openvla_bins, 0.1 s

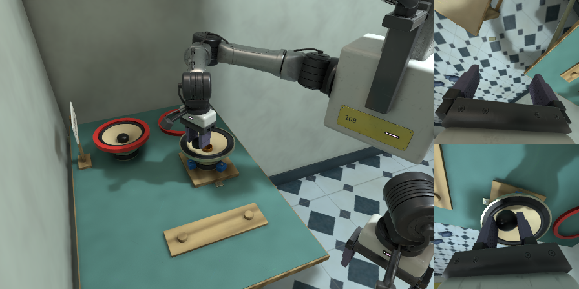R -55 -15 925, -1 80 60, -76 -40 52, 38. L 278 224 545, 0 80 60, -72 -42 55, 94. Camera 688, 0 -80 -60

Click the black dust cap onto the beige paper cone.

134 124 141 128 128 128 92 128 128 128 128 128 128 255
